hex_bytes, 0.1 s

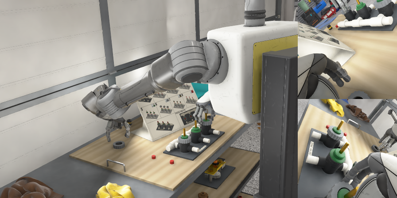R 247 646 1616, 0 100 0, -91 0 -42, 56, tips 13 14 134, 27 87 136, 7 87 136, -12 47 60. L -202 677 1544, 0 100 0, -88 0 -48, 77, tips 11 -4 134, 26 -97 136, 6 -97 135, -11 -43 71. Base. Camera 741, -2 30 95, 100 7 0

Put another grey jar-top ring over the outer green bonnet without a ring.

7FD8058017FE7FC64469E8007F28007FF80F8007FF810800800800800800800800800800800419800800800800800800800800800800800800800800800
